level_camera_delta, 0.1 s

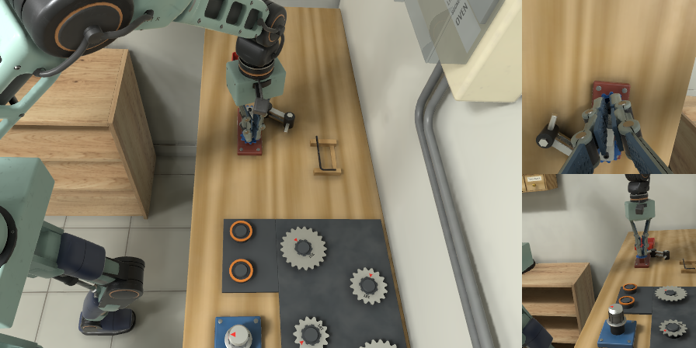R 23 702 567, 0 100 0, -93 0 -37, 6. Base. Camera 769, 5 84 55, 100 -6 0

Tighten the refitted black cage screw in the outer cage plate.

R499500500500520500494 B500500500
